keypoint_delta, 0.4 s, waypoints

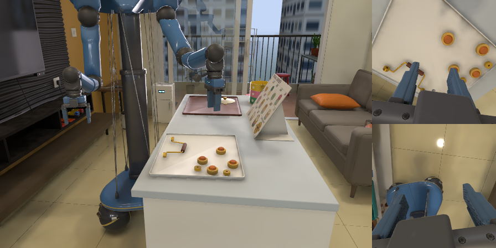R -530 434 1271, 1 100 -5, -98 0 -17, 94. L 117 330 1145, 0 100 0, 35 0 -94, 49. Base. Camera 1361, 0 34 94, 100 1 0

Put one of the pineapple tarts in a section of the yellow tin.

R500500501500499499500499499 L501500501 B561480499
